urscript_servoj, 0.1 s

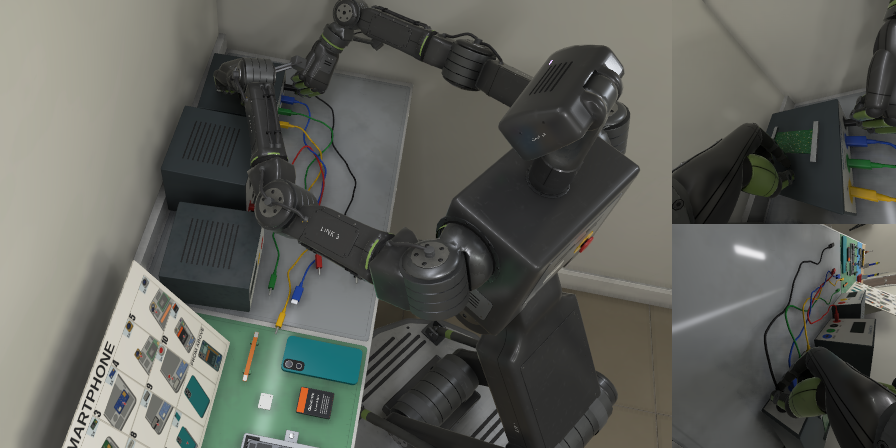R joints 70 10 -57 25 92 -74 -145, 663 -109 43, 59 22 -78, -64 71 -28, 0, tips 21 40 125, 17 56 126, 7 45 63, -10 43 56, -22 42 51. L joints 66 7 -54 52 39 -59 18, 686 43 97, 5 -3 -100, -95 31 -6, 0, tips 14 -37 124, 16 -56 125, 7 -44 74, -10 -40 66, -21 -39 60. Torso joints 415. Base. Camera -184 754 1345, 33 -43 -84, -70 -71 8
servoj([1.2184, 0.1699, -0.9958, 0.4387, 1.6138, -1.2828, -2.5287]) # right
rq_move(255) # right
set_thumb([0.021, 0.040, 0.125]) # right
set_index([0.017, 0.056, 0.126]) # right
set_middle([0.007, 0.045, 0.063]) # right
set_ring([-0.010, 0.043, 0.056]) # right
set_little([-0.022, 0.042, 0.051]) # right
servoj([1.1467, 0.1307, -0.9348, 0.9078, 0.6884, -1.0349, 0.3213]) # left
rq_move(255) # left
set_thumb([0.014, -0.037, 0.124]) # left
set_index([0.016, -0.056, 0.125]) # left
set_middle([0.007, -0.044, 0.074]) # left
set_ring([-0.010, -0.040, 0.066]) # left
set_little([-0.021, -0.039, 0.060]) # left
set_torso([0.415])
set_base([0.000, 0.000, 0.0000])

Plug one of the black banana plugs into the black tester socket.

servoj([1.2132, 0.1721, -0.9894, 0.4484, 1.6194, -1.2723, -2.5334]) # right
rq_move(254) # right
set_thumb([0.016, 0.050, 0.121]) # right
set_index([0.018, 0.047, 0.122]) # right
set_middle([0.006, 0.045, 0.063]) # right
servoj([1.1227, 0.1218, -0.9447, 0.8803, 0.6777, -1.0003, 0.3221]) # left
set_thumb([0.020, -0.040, 0.124]) # left
set_index([0.016, -0.057, 0.126]) # left
set_little([-0.021, -0.039, 0.059]) # left
